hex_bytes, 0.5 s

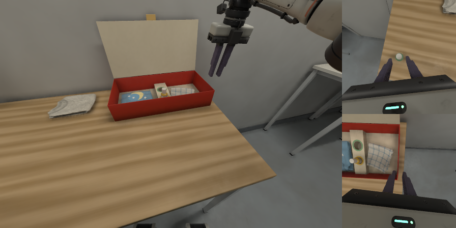R 188 204 477, -6 99 8, 99 5 14, 24. L -622 234 -7, -22 91 35, 84 0 53, 49. Base. Head 0 43. Camera 1168, 0 68 73, 100 0 0

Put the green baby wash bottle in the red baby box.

800800800800800800CFE7DE7E69B681180E809AFD800800800800800
